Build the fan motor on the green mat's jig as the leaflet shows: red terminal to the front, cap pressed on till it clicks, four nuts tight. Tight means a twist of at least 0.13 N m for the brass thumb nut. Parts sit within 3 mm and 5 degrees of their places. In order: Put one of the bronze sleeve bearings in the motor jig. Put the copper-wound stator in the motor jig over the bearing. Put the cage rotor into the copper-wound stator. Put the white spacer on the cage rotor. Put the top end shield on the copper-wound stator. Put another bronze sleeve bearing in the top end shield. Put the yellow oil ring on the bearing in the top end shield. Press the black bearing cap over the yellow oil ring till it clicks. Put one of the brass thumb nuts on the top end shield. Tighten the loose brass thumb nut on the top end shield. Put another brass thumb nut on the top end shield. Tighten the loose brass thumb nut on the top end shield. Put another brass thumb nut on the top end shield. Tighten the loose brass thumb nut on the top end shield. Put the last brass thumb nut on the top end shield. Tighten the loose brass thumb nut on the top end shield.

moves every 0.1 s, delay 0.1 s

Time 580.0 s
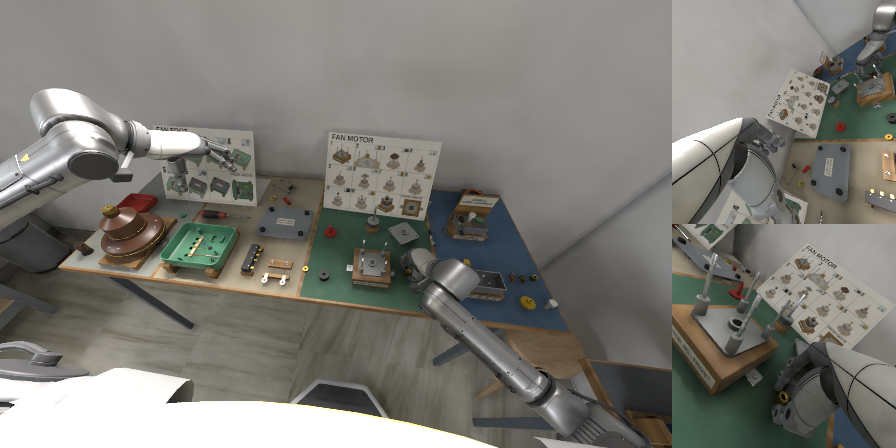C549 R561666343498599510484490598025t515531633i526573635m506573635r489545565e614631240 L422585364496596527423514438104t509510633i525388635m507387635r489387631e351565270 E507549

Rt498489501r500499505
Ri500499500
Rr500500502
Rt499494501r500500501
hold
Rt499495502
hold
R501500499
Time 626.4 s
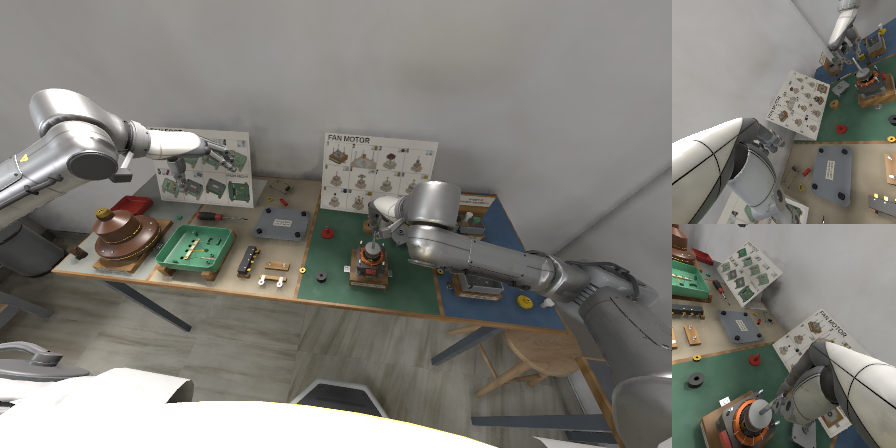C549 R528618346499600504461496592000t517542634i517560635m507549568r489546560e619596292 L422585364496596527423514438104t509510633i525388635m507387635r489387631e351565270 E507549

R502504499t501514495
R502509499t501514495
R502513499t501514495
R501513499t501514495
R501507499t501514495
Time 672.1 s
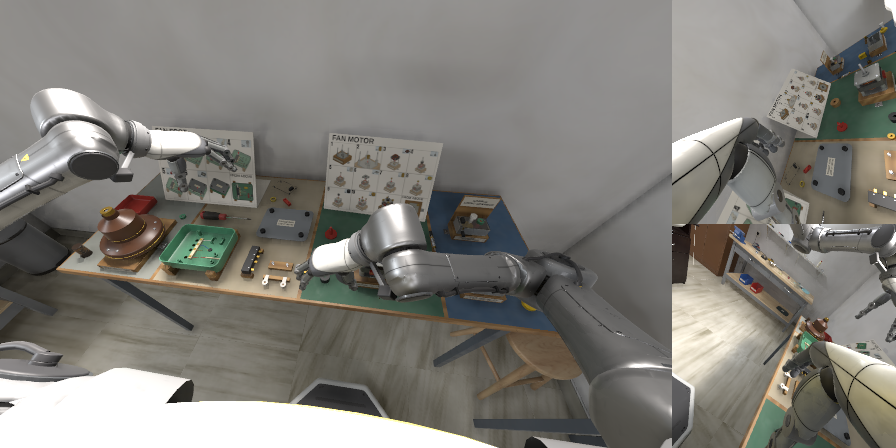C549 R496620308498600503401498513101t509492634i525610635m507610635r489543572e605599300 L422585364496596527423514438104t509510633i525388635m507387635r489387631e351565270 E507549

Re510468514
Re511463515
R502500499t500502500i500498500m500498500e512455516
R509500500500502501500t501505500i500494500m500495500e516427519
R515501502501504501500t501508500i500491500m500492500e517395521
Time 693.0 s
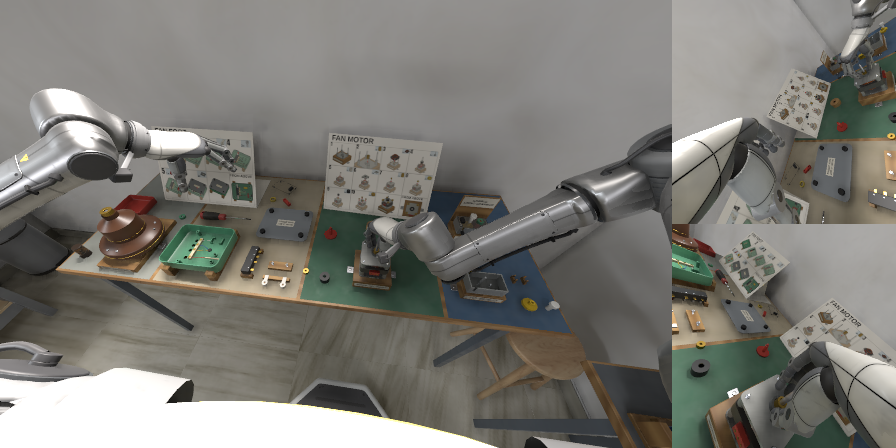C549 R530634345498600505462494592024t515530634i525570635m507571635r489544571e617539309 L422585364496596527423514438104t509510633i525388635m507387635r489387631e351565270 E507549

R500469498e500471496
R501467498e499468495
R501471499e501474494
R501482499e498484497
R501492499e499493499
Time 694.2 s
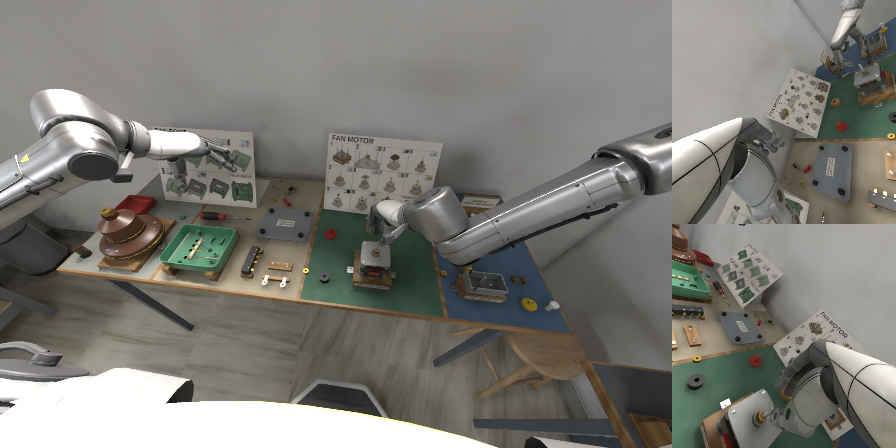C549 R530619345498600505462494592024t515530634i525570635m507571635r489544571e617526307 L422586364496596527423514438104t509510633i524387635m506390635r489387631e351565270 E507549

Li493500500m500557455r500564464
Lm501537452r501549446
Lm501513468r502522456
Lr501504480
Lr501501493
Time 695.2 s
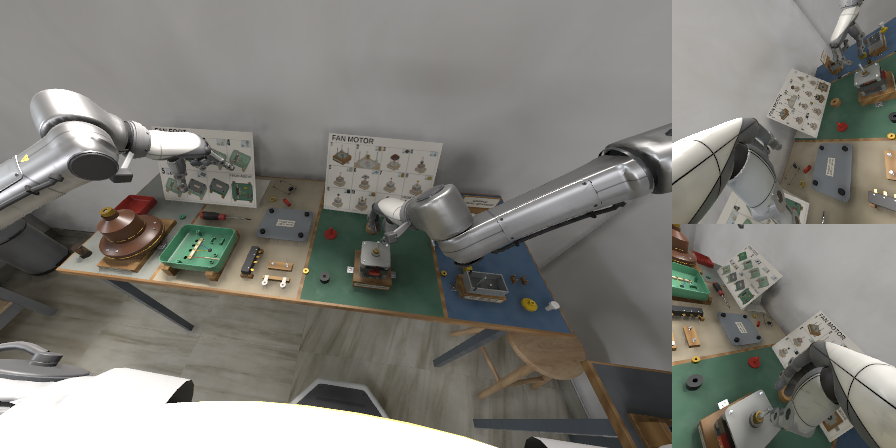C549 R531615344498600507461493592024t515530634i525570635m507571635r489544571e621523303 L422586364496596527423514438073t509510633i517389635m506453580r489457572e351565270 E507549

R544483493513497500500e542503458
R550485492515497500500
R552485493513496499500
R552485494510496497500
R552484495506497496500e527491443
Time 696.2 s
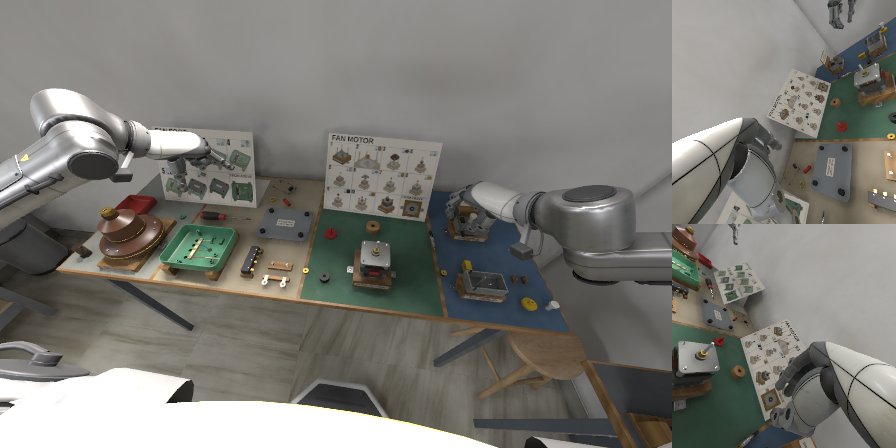C549 R581598341506595532448476582024t515530634i525570635m507571635r489544571e650517248 L422585364496596527423514438073t509510633i517389635m506453580r489457572e351565270 E507549

R551483497493497496500e502492462
R550482497494497496500e502497466
R543484496497498497500e502502472
R535488495499498497500e502505478
R526491496e501504486
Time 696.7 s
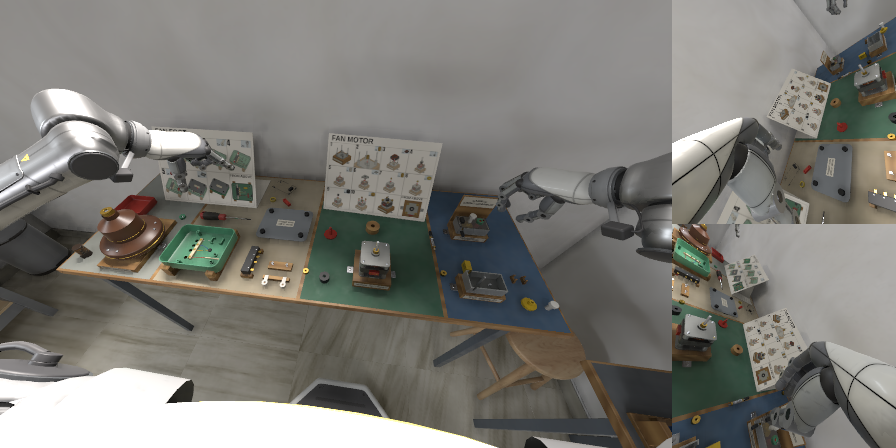C549 R606590340509596525443485580024t515530634i525570635m507571635r489544571e651517230 L422585364496596527423514438073t509510633i517389635m506453580r489457572e351565270 E507549

R517494497500499498500e500502493
R508497499e500501498
R503498499
hold
hold
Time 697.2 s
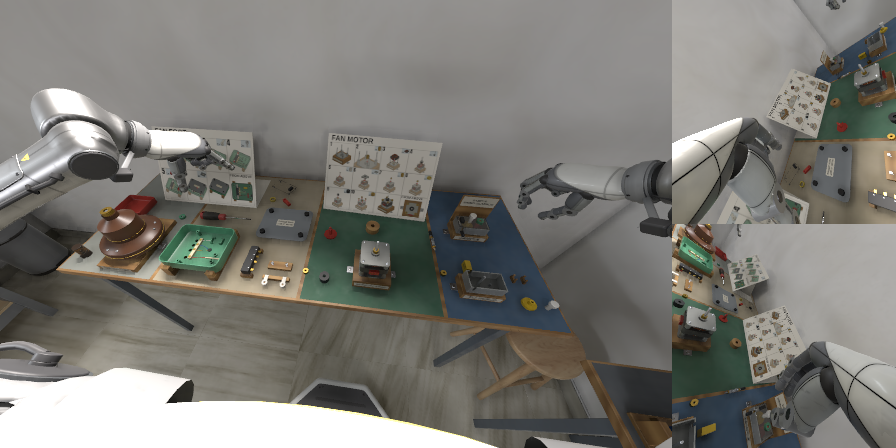C549 R612588339511596525441486580024t515530634i525570635m507571635r489544571e651518227 L421585364496596527423514438073t509510633i517389635m506453580r489457572e351565270 E507549

hold
B504500500
B515500500
B528501500
B540501499
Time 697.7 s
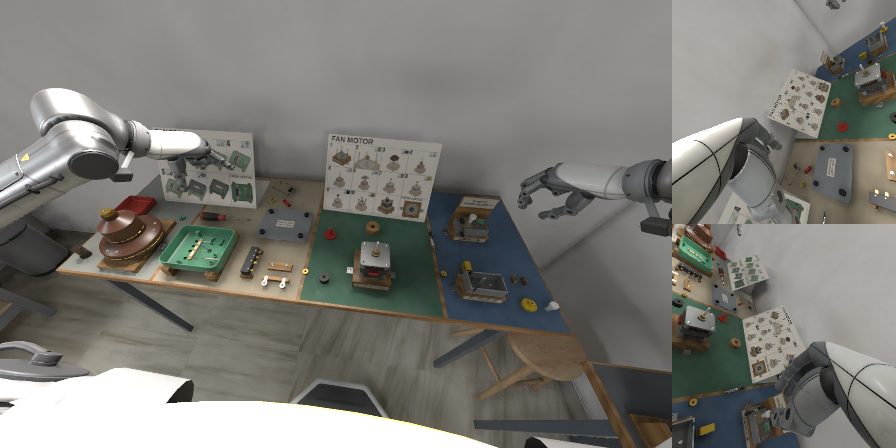C548 R612587340511596526441485580024t515530634i525570635m507571635r489544571e652518232 L422585365496596528423514438073t509510633i517389635m506453580r489457572e351565275 E507549

B547501499
B550500499
B548500499
B541500499
B531501499
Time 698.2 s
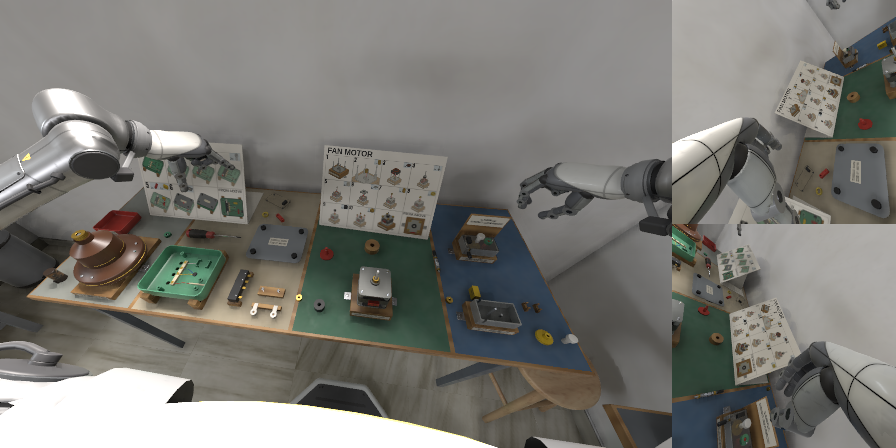C549 R612588339511596525441486580024t515530634i525570635m507571635r489544571e651518228 L421585364496596527423514438073t509510633i517389635m506453580r489457572e351564271 E507549

B517501500
hold
R499498496
hold
hold
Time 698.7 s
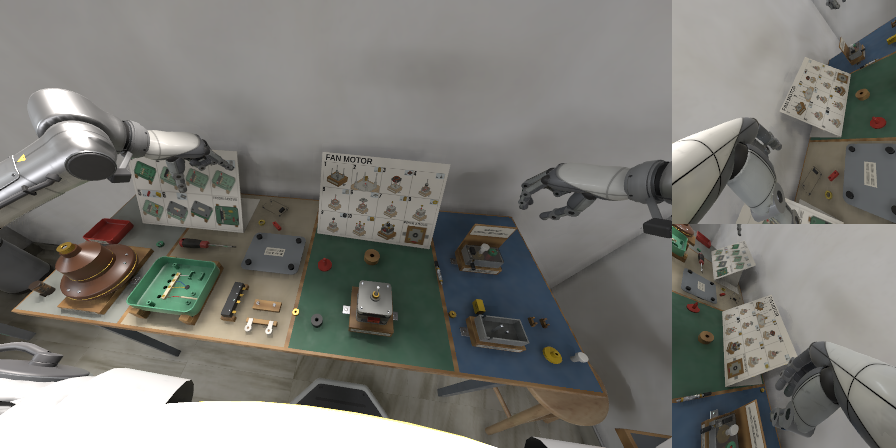C549 R612587339511596526441486580024t515530634i525570635m507571635r489544571e651518227 L421585364496596527423514438073t509510633i517389635m506453580r489457572e351564270 E507549

hold
hold
hold
hold
L501504505t501496501i500502501
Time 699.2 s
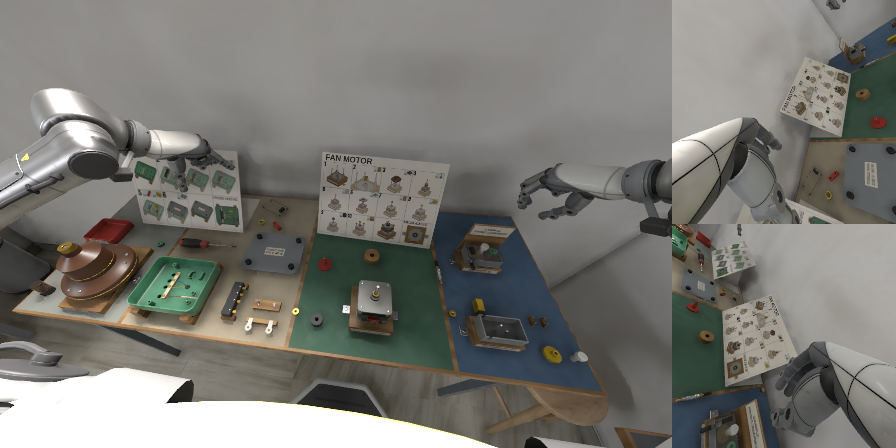C549 R612588339511596525441486580024t515530634i525570635m507571635r489544571e651518227 L421585364496596527423514438073t509510633i517389635m506453580r489457572e351565270 E507549

L502512515499500500500t501493501i499505501
L503519525500501501500t501491500i499508500
L504524531t502490500i500510500
L505528535t501490500i500510500
L505530537502500500500t502490497i500510497
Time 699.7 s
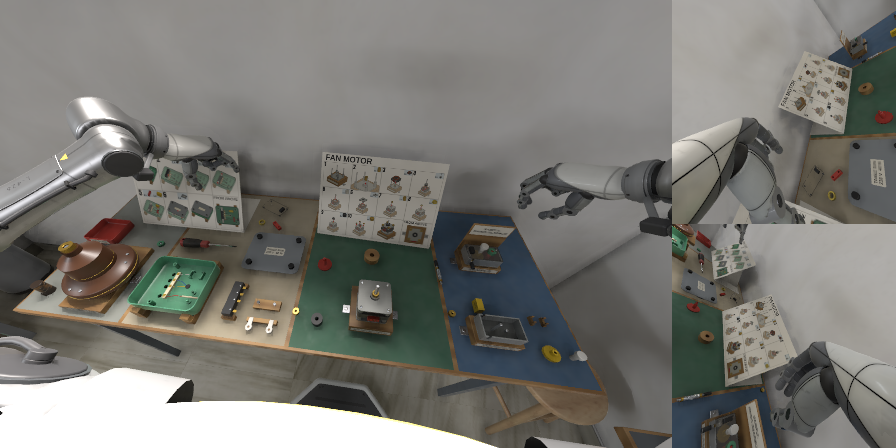C549 R612588339511596525441486580024t515530634i525570635m507571635r489544571e651518228 L423594375495596526422513439055t511498634i516401636m506453580r489457572e356572281 E507549

R500499498 L506531538502501500500t502490493i500510493
L506531539500501501500t502490490i500509490
L505533537496501501500t502491491i500509491
L505536534493500501500t502490495i501509495
L504542525492500502500i500504498
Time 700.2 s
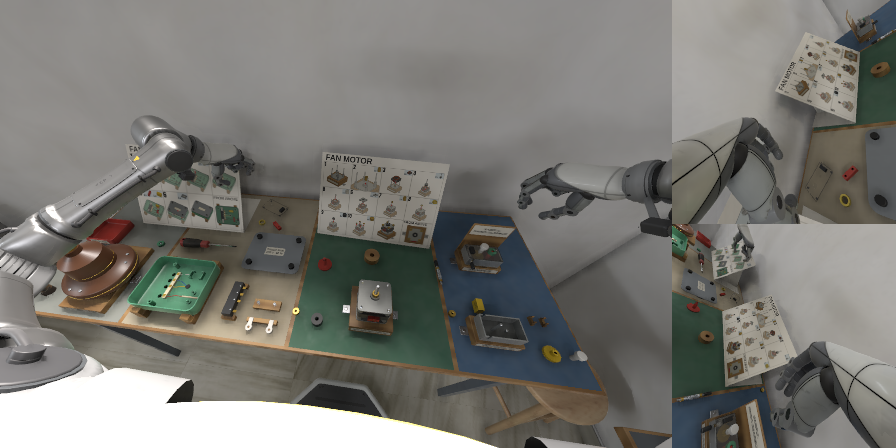C549 R612588339511596525441486580024t515530634i525570635m507571635r489544571e651518227 L426612395495597522421510440029t514481623i516418624m506453580r489457572e368583297 E507549

L502546516492500502500t500501500i501503500
L501549507495500501500i500502500
L500550501t500502500
L500551498t501497500
L499550498
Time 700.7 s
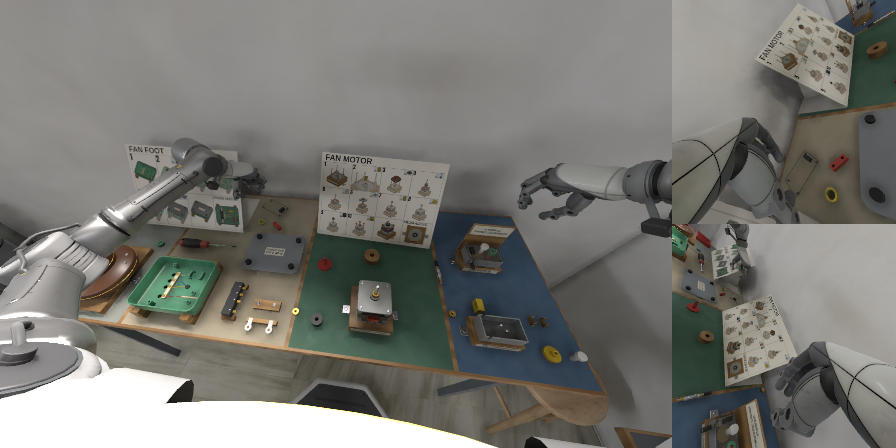C549 R612588339511596525441486580024t515530634i525570635m507571635r489544571e651518227 L427636401493599513420502439026t515480622i517423623m506453580r489457572e376592300 E507549

L499543499i500502500r500500499
L500534499t500495499i501506499m500500498r500499498
L500523499t500499500i500499500m501500500r500499500
L500513498m500500501r500500501
L499505499
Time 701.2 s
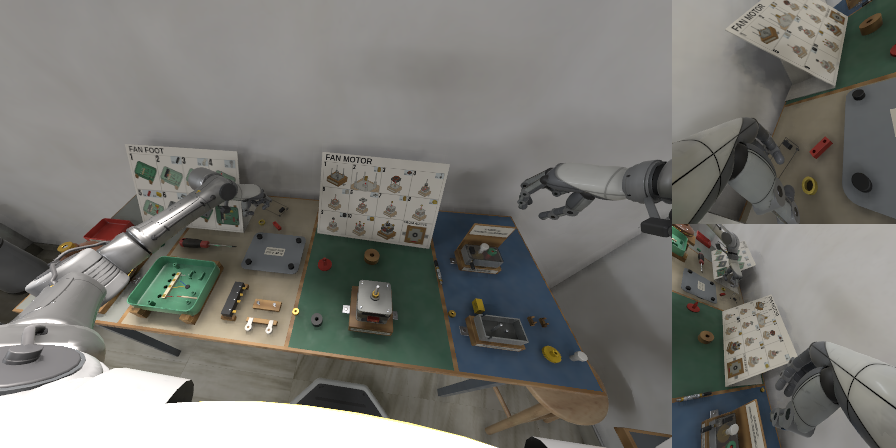C549 R612588339511596525441486580024t515530634i525570635m507571635r489544571e651518227 L426655401493599513421502439020t515475622i517425623m507453580r489456571e380600299 E507549

L500501499i500499500
hold
hold
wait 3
L499498498
hold
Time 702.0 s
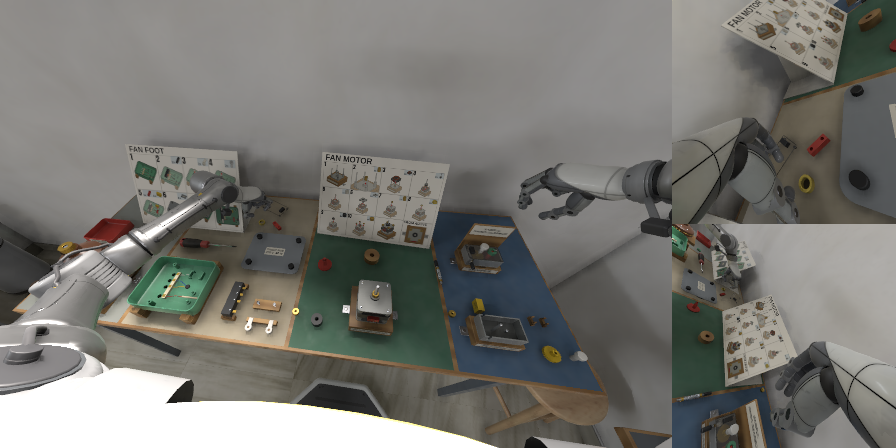C549 R612588339511596525441486580024t515530634i525570635m507571635r489544571e651518227 L427656401493599513421502439022t515476622i517423623m506453581r489457572e380600299 E507549

hold
hold
L499505499
L499512498
L498519497
L498521498
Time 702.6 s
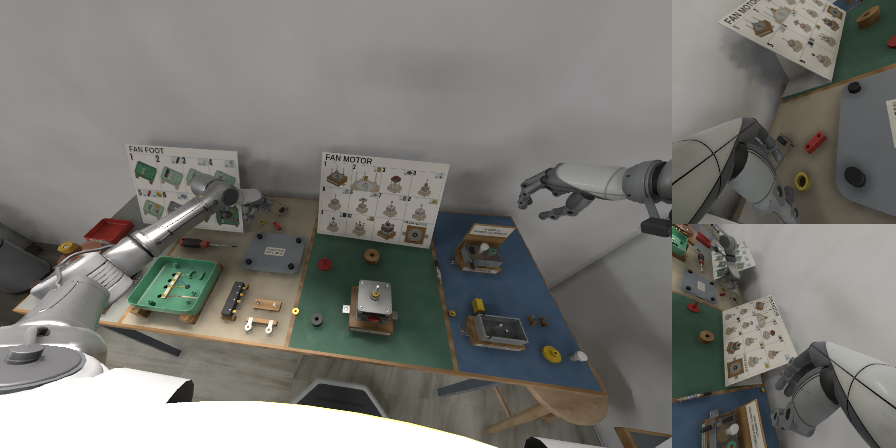C549 R612588339511596525441486580024t515530634i525570635m507571635r489544571e651518227 L426660401493599513420502439022t515476622i517423623m506453581r489457572e381602298 E507549

L499520499
L500517499
L500511499
L499507499
hold
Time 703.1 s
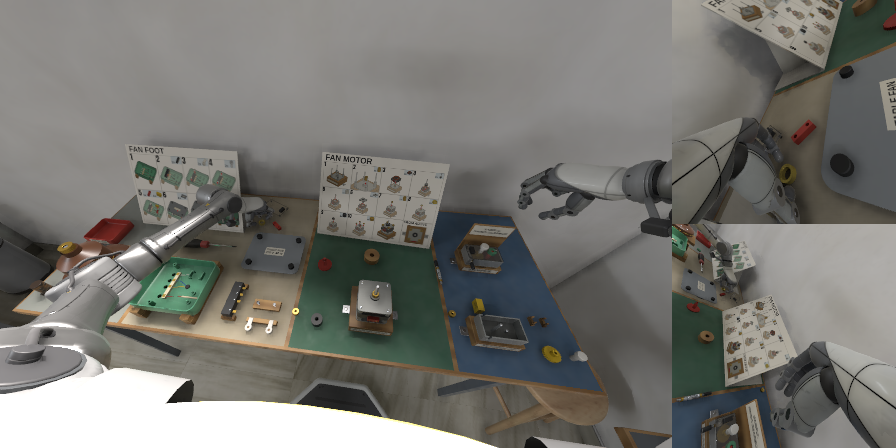C549 R612588339511596525441486580024t515530634i525570635m507571635r489544571e651518227 L426668401493599513421502439022t515476622i517423623m506453581r489457572e383605298 E507549

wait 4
L500499498
hold
hold
L500500499
hold
hold
Lt500498500i500501500
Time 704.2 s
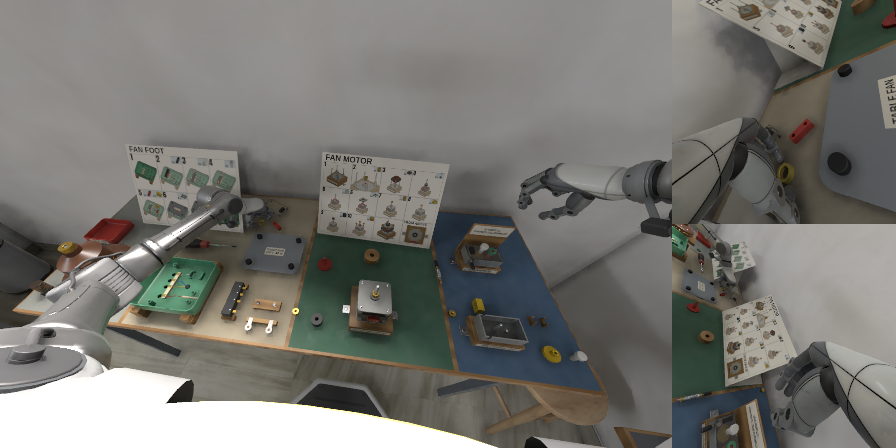C549 R612588339511596525441486580024t515530634i525570635m507571635r489544571e651518227 L426669401493599513421502439022t515476622i517423623m506453581r489457572e383605298 E507549

Lt501495500i500505500
hold
Lt501495500i501505500
Lt501495500i501505500
hold
Lt501495500i500505500
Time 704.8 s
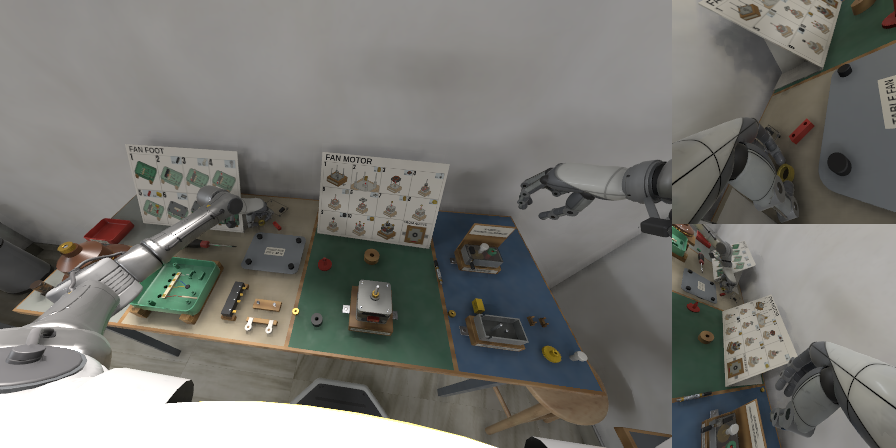C549 R612588339511596525441486580024t515530634i525570635m507571635r489544571e651518227 L426669401493599513421502439011t516469622i518429624m506453580r489457572e383605298 E507549

Lt500499500i500502500
Lt500497499i500504499m500500497r500500497
Lt500497499
Lt500495499i500505498m500500496r500500497
Lm500500497r500500497
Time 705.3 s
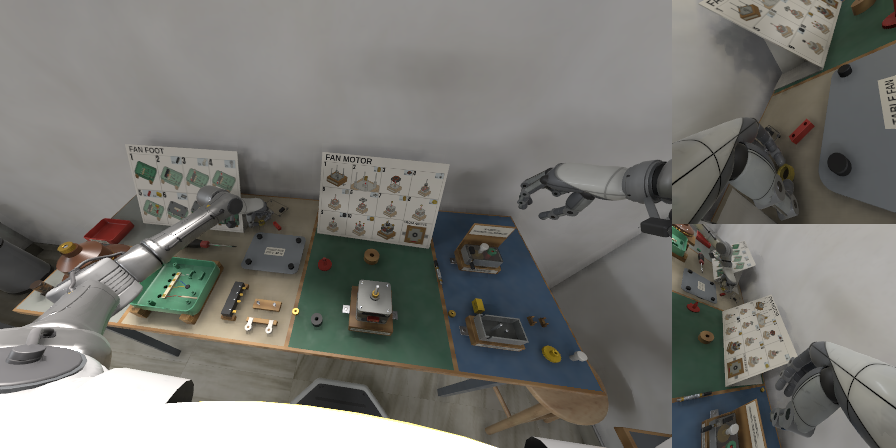C549 R612588339511596525441486580024t515530634i525570635m507571635r489544571e651518227 L426669401493599513421502439010t517468622i518430624m506453577r489457569e383605298 E507549

Lt500496499i501504499m500500497r500500497
Lt500496499m500500497r500500497
hold
L500498499t500496499m500499498r500499498
L500489499
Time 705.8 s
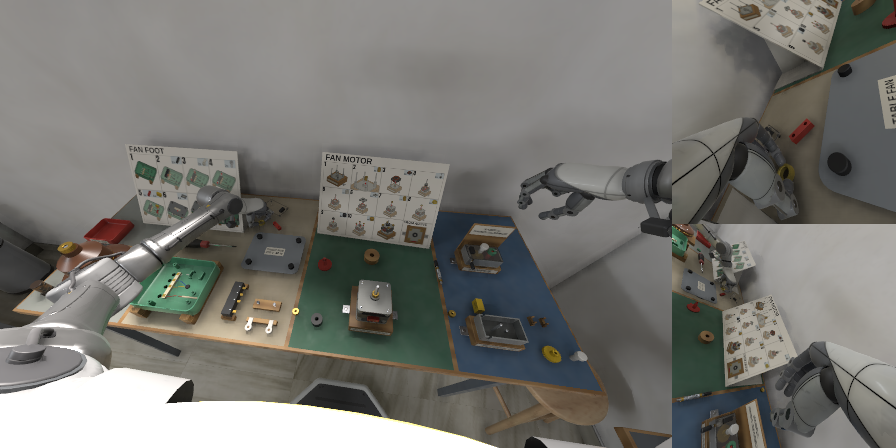C549 R612588339511596525441486580024t515530634i525570635m507571635r489544571e651518227 L426669400493599513421502439010t517468622i518430624m507453573r489456564e383605298 E507549

L500478499
L499466499
L500456499
L501449499500501500500
L503447497500504500500
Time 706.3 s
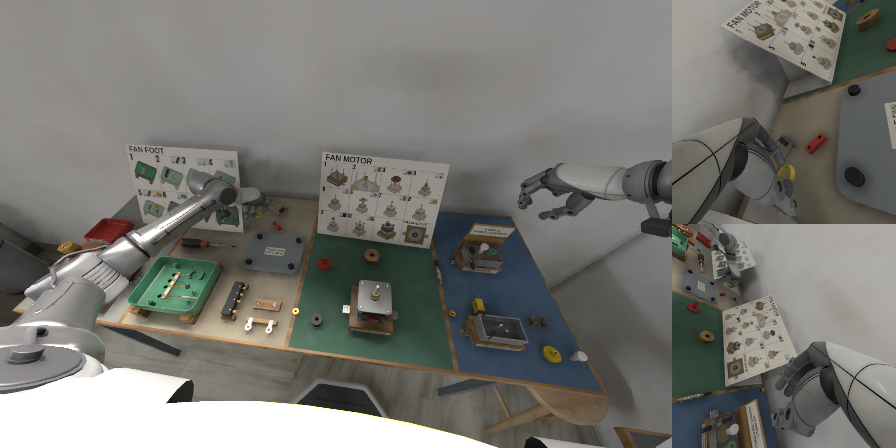C549 R612588339511596525441486580024t515530634i525570635m507571635r489544571e651518227 L426651400493599514420502440010t517468622i518430624m507452572r489456564e378598298 E507549

L511451489501507500500
L521458479502510499500
L531470470504511499500
L537482465505512499500
L539489462507512499500
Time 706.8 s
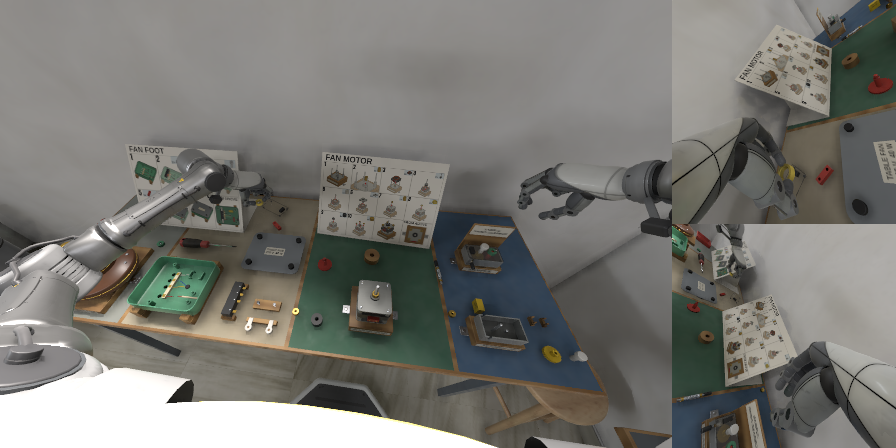C549 R612588339511596525441486580024t515530634i525570635m507571635r489544571e651518227 L438632389495598521411506454010t517468622i518430624m507452572r489456564e372592295 E507549

L540490462508511498500
L540490462508511497500
L540490462507512497500
L540490462505512498500e506512496
L540490463502512499500e509511502
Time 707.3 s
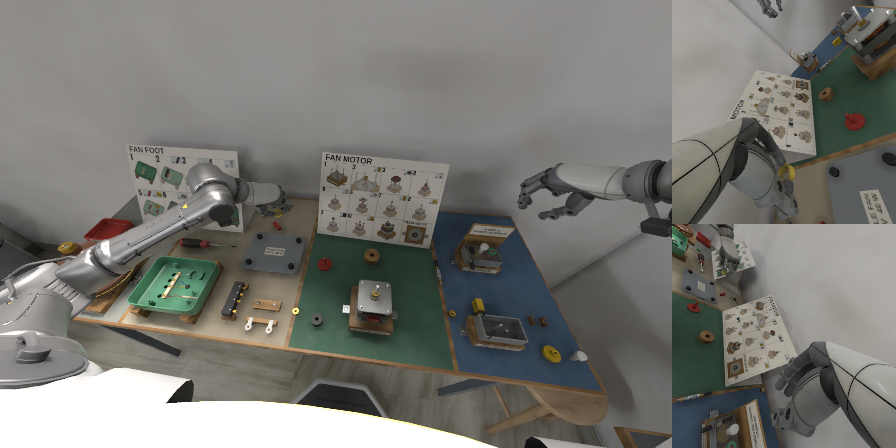C549 R612588339511596525441486580024t515530634i525570635m507571635r489544571e651518228 L459627371504594534404513474010t517468622i518430624m507452572r489456564e371597289 E507549

L540490464500511499500e510508508
L540490464499511500500e511506512
L540489464499511500500e514506514
L539489464499512499500e516507515
L539489464499512499500
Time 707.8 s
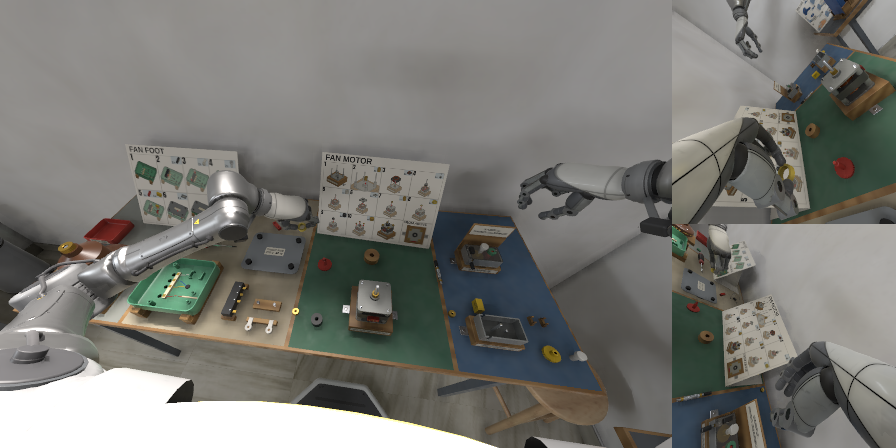C549 R612588339511596525441486580024t515530634i525570635m507571635r489544571e651518228 L480622352511594533401513494010t517468622i518430624m507452572r489456564e377602295 E507549

L539489464498511499500
L540488464496511500500
L540489465495511502500
L540489465494511504500
L540488465493511505500
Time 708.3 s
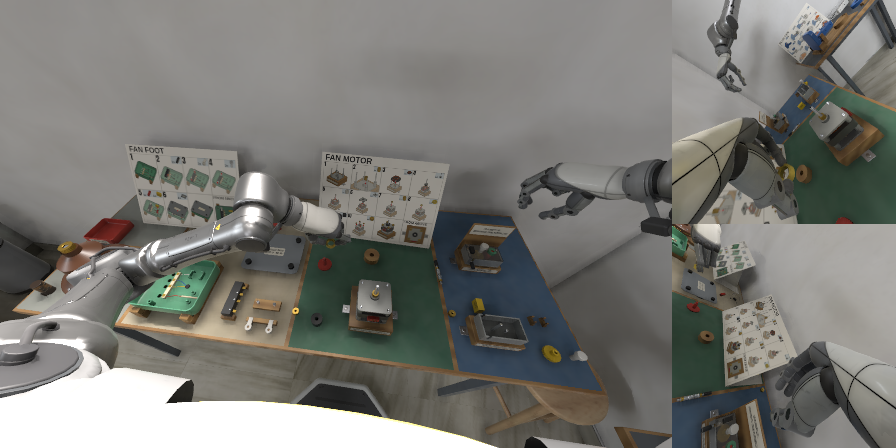C549 R612588339511596525441486580024t515530634i525570635m507571635r489544571e651518227 L502616333513596524401511512010t517468622i518430624m507452572r489456564e392603308 E507549

R499499499 L540488465493511506500
L540489465495511506500e551496532
L540495465496511505500
L537502466497511503500
L526513475498509502500
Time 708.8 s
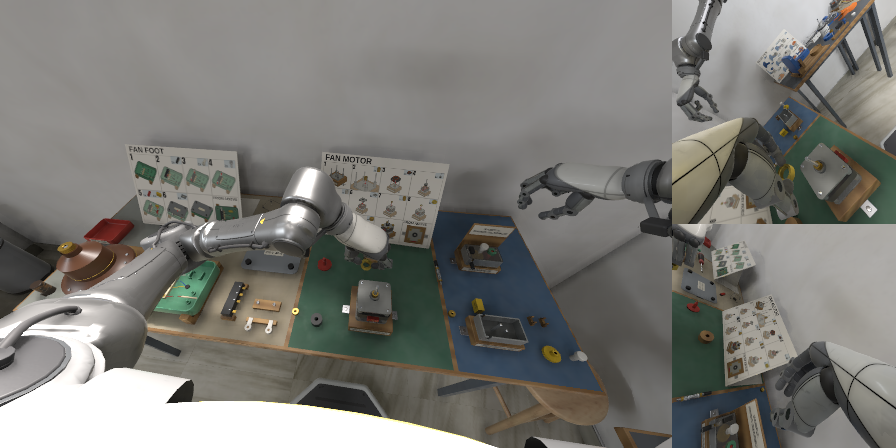C549 R612588339511596525441486580024t515530634i525570635m507571635r489544571e650518227 L522614315507599514405502531010t517468622i518430624m507452572r489456564e417602323 E507549

L513521486499507501500
L504521494500505500500
L500514498
L499506499
hold
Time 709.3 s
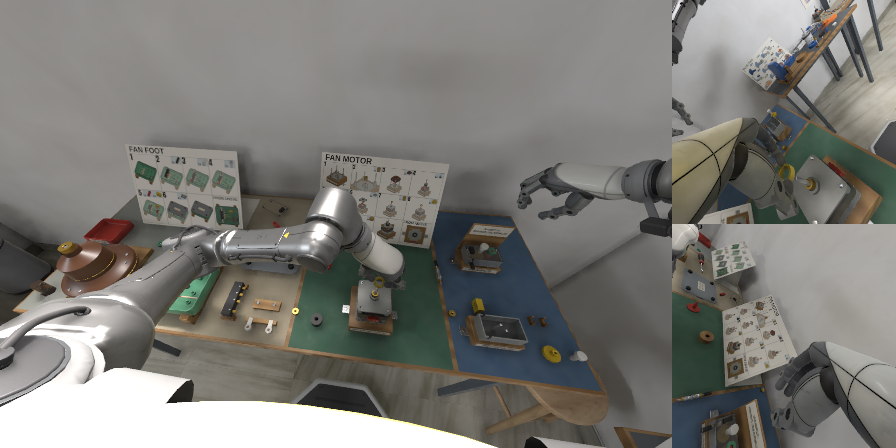C549 R612588339511596525441486580024t515530634i525570635m507571635r489544571e651518227 L526622312507599513408502538010t517468622i518430624m507452572r489456564e420606321 E507549

L499500499
hold
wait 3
L498499499
hold
hold
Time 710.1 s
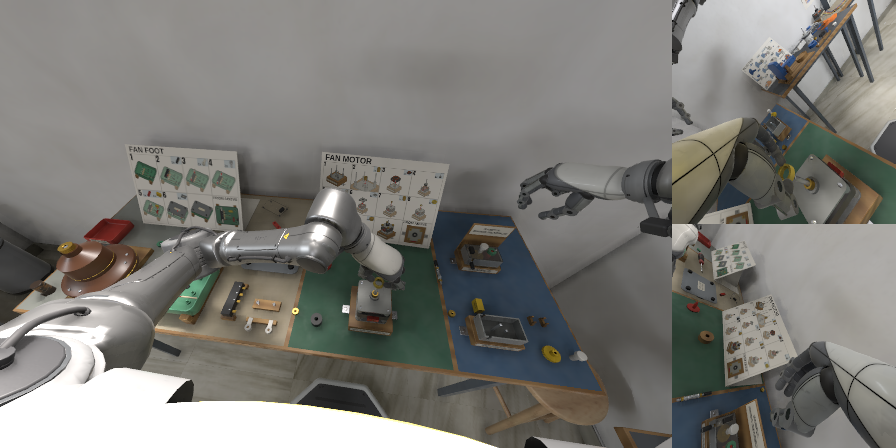C549 R612588339511596525441486580024t515530634i525570635m507571635r489544571e651518228 L526622312507599513408502538010t517468622i518430624m507452572r489456564e420606321 E507549

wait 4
L498504500
L498507500
L498507499
L498504499
L499504499
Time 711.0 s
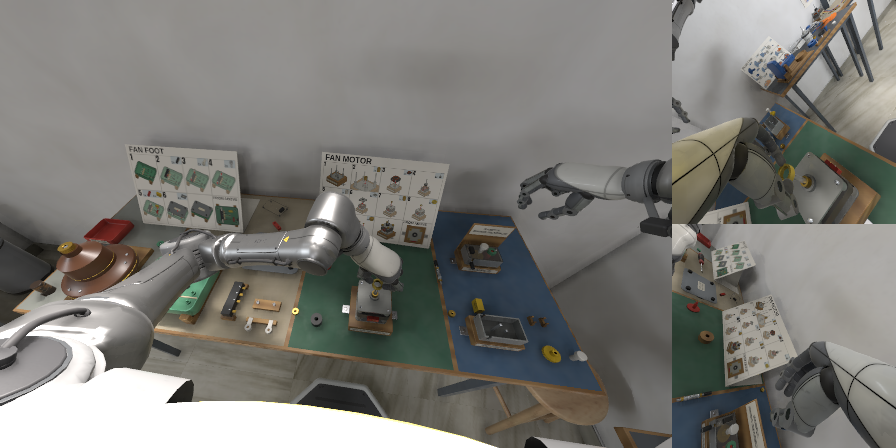C549 R612588339511596525441486580024t515530634i525570635m507571635r489544571e651518228 L526625312507599513408502538010t517468622i518430624m507452572r489455564e419607320 E507549

L499504499
L499504499
L498504499
hold
hold
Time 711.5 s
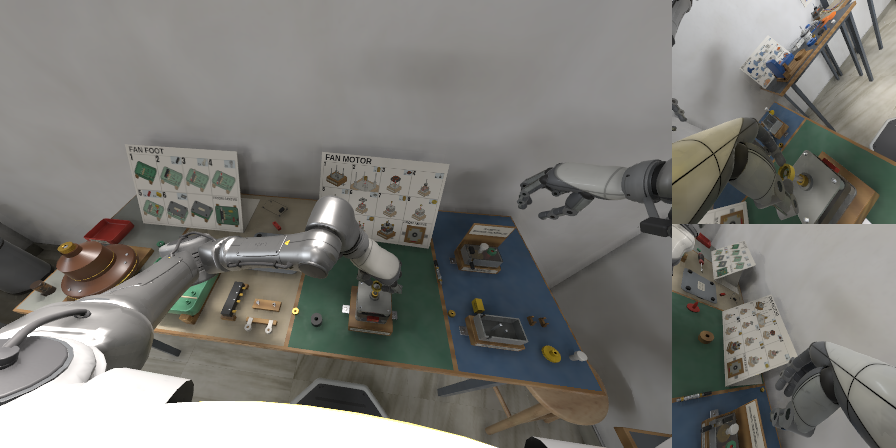C549 R612588339511596525441486580024t515530634i525570635m507571635r489544571e651518228 L525627312507599513408502538010t517468622i518430624m507452572r489456564e418609318 E507549

hold
L499506499
L499512499
L499515499
L499514499
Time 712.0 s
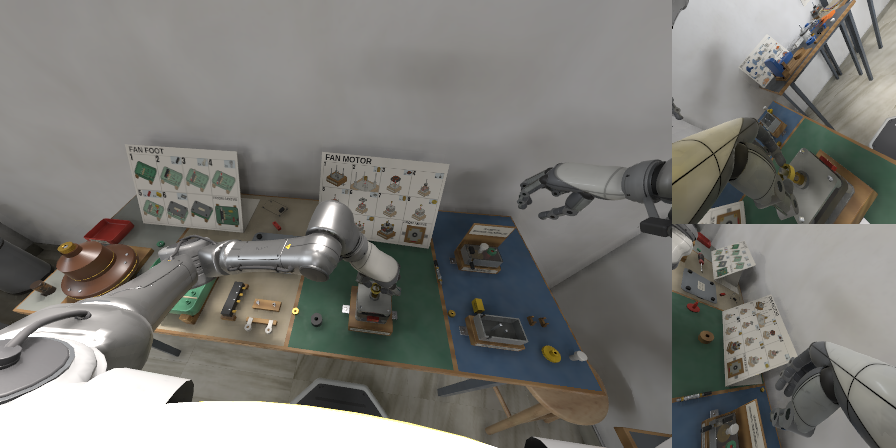C549 R612588339511596525441486580024t515530634i525570635m507571635r489544571e651518228 L525631312507599513408502538010t517468622i518430624m507452572r489456564e417611317 E507549

L499510499
L499506499
L499504500
L499503500
L498502499
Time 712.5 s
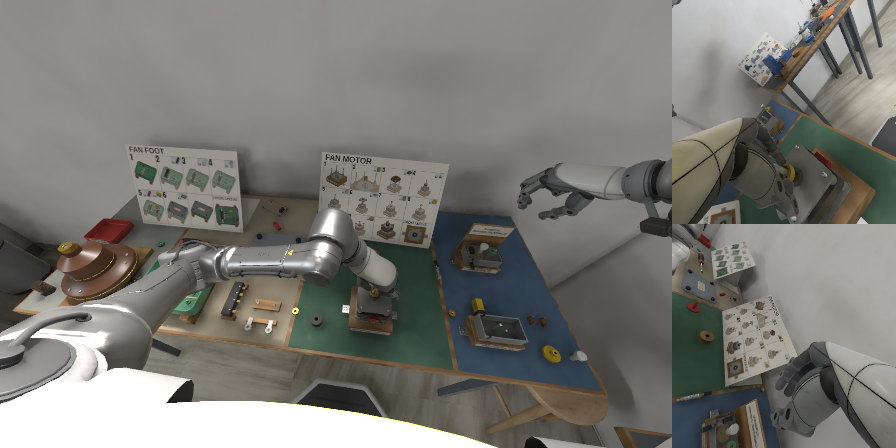C549 R612588339511596525441486580024t515530634i525570635m507571635r489544571e651518228 L526635312507599513408502538010t517468622i518430624m507452571r489456564e417612315 E507549

L497501498
L498501497
L499501497e502505496
L501501497e503505497
L501501498
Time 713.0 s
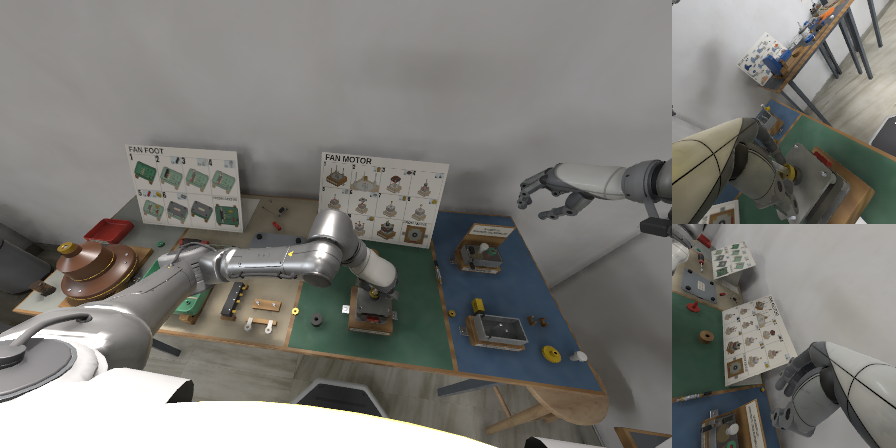C549 R612588339511596525441486580024t515530634i525570635m507571635r489544571e651518227 L526635312507599513407502538010t517468622i518430624m506452571r489455564e417613314 E507549

L500501500
L498501501
L497501500t500496499i501505498r500499500
L496501498t499497499i500504498
L497501497t499497499i500505498
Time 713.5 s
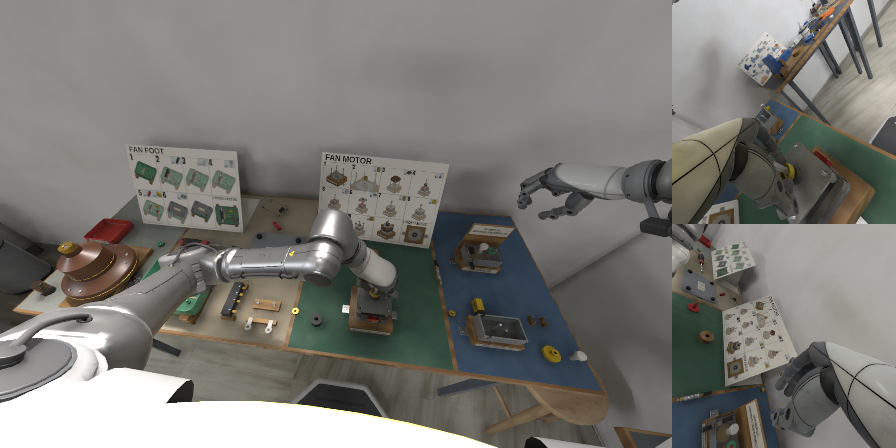C549 R612588339511596525441486580024t515530634i525570635m507571635r489544571e650518228 L525636312507599513407502538010t517468622i518430623m506452572r489455564e417613314 E507549

L498501496t500497499
L500501497t500496499
L501501498t500496499
L500501499
L499501501
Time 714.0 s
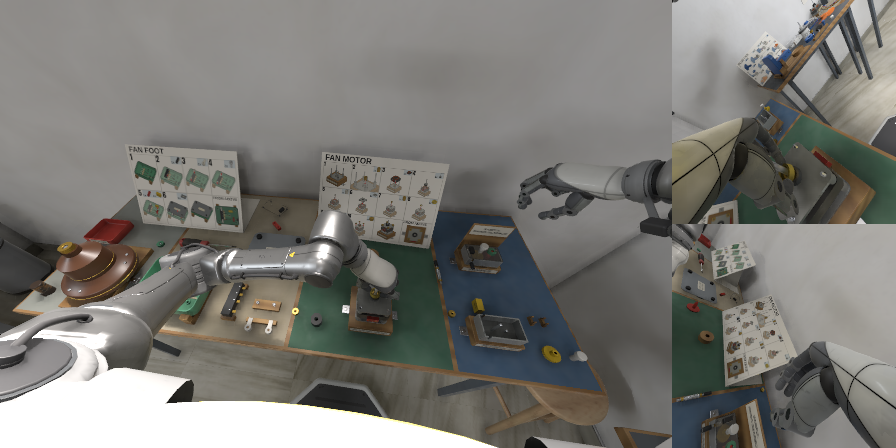C549 R612588339511596525441486580024t515530634i525570635m507571635r489544571e651518227 L526636312507599513407502538010t517468622i518431623m506452571r489455564e417613314 E507549

L498501500
L497501499
L497502498t499497499
L498502498t499497499
L498503498t499497500
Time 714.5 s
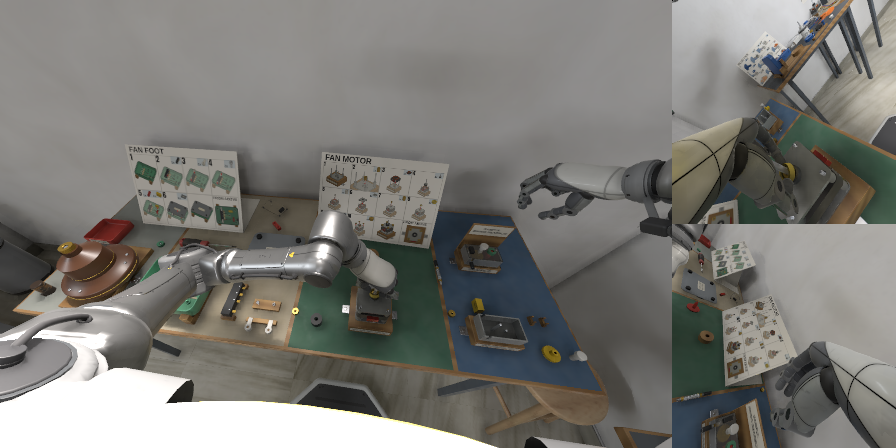C549 R612588339511596525441486580024t515530634i525570635m507571635r489544571e650518228 L526637312507599513407502538009t517467622i518431623m506452572r489455564e417613314 E507549

L498503498t499497500
Lt499497499
Lt499496499
Lt499496499
Lt499497500
Lt499497500
Lt499497499
L499499499t499496499
Lt499496499
Lt499497500
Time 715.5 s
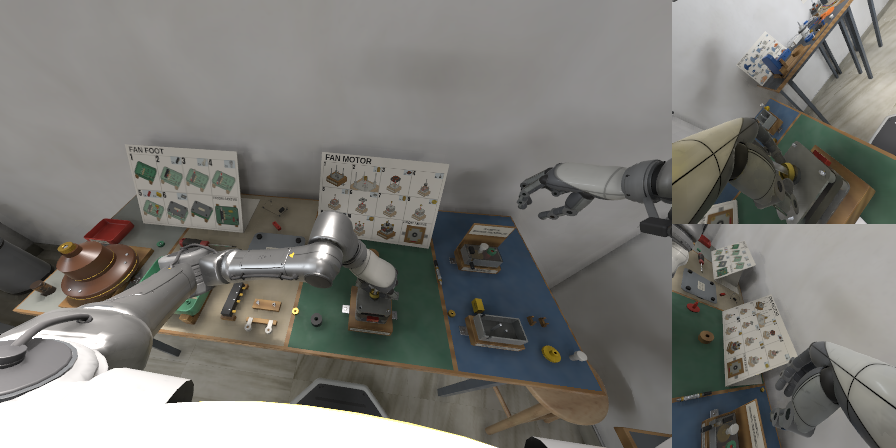C549 R612588339511596525441486580024t515530634i525570635m507571635r489544571e650518228 L526637312507599513407502538009t517467622i518431623m506452572r489455564e417613314 E507549

Lt499497499
L499499499t499497499
Lt499497499
Lt499497500
Lt499497500
L499499499t499497499
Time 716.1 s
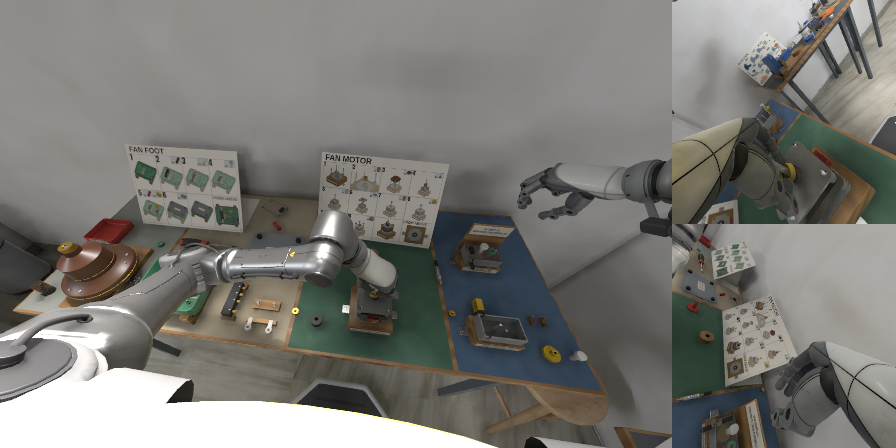C549 R612588339511596525441486580024t515530634i525570635m507571635r489544571e651518228 L526636312507599513407502538009t517467622i518432623m506452572r489455564e417613314 E507549

Lt499496499
Lt499496499
Lt499497499
Lt499497499
Lt499498500i500502500
Lt500499500i500501500
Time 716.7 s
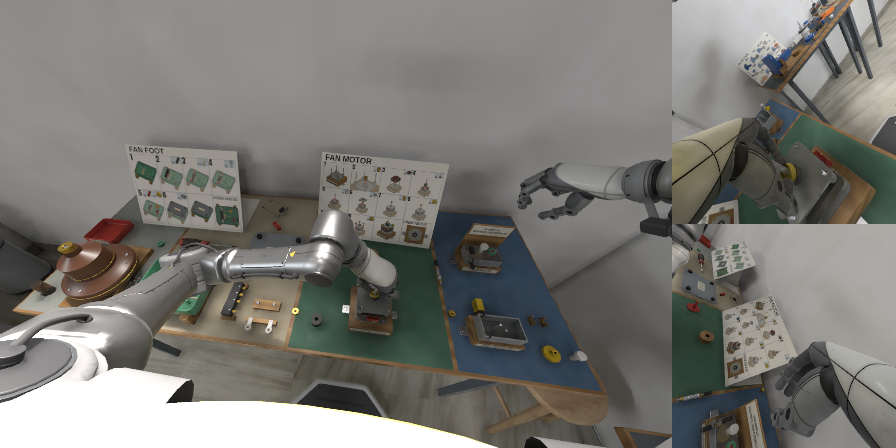C549 R612588339511596525441486580024t515530634i525570635m507571635r489544571e651518228 L526636312507599513408502538009t517467622i518432623m507452572r489455564e417613314 E507549

Lt500501500i500499500
hold
Lt500502500i500499500
Li500499500
Lt499505500i499495500
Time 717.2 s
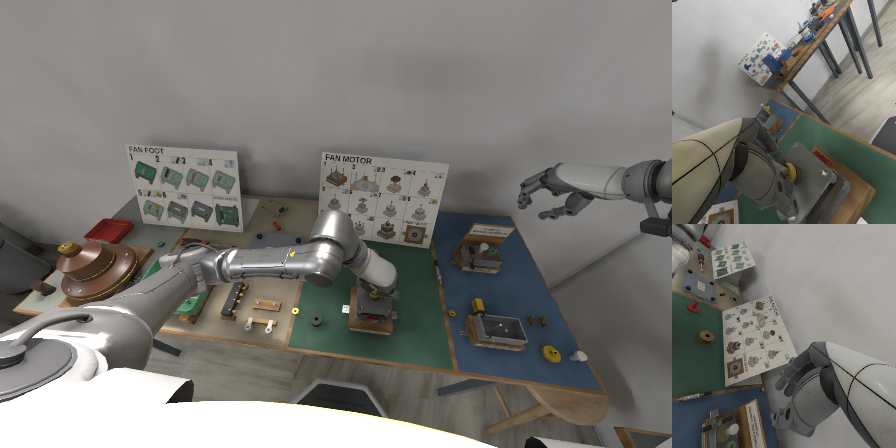C549 R612588339511596525441486580024t515530634i525570635m507571635r489544571e651518228 L526636312507599513408502538011t517469622i518430623m507452572r489455564e417613314 E507549

Lt499506500i499493500m500501504r500501503
Lm500501507r500501505
Lm500500508r500501505
Lr500501504
hold
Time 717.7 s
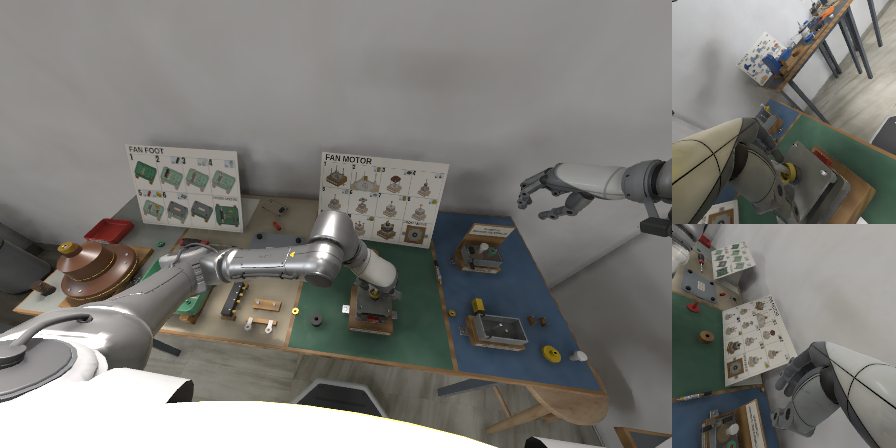C549 R612588339511596525441486580024t515530634i525570635m507571635r489544571e651518228 L526636312507599513407502538020t516475622i517423623m506453580r489456569e417613314 E507549

Lr500500502
Lr500500501
Lm500500499
hold
L498497498
L498491498
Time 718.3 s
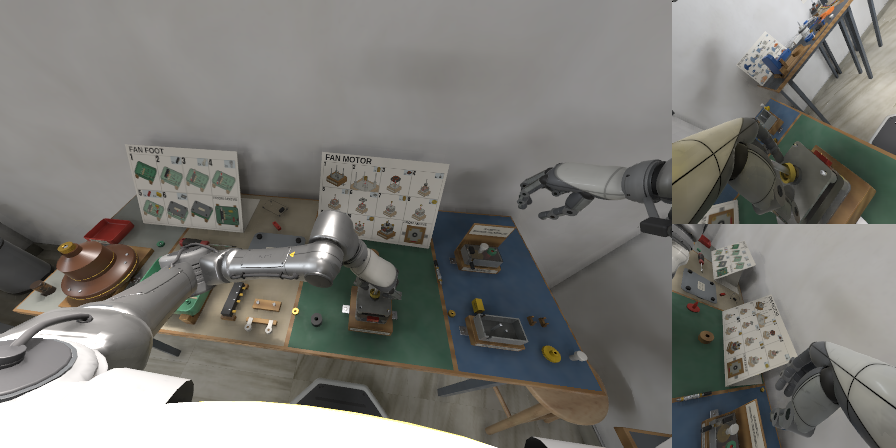C549 R612588339511596525441486580024t515530634i525570635m507571635r489544571e651518228 L526636312507599513407502538021t516475622i517423623m507453580r489456571e417613314 E507549

L498482498
L498475499
L499471499
L499472499
L499477500
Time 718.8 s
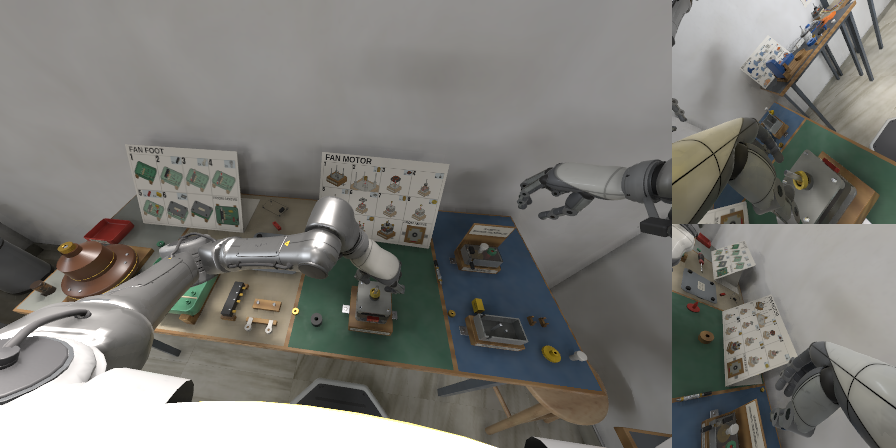C549 R612588339511596525441486580024t515530634i525570635m507571635r489544571e651518228 L526624312507599513407502538021t516475622i517423623m507453580r489456571e419607320 E507549

L499484500
L499492499
hold
hold
hold
Lt500502500i500499500
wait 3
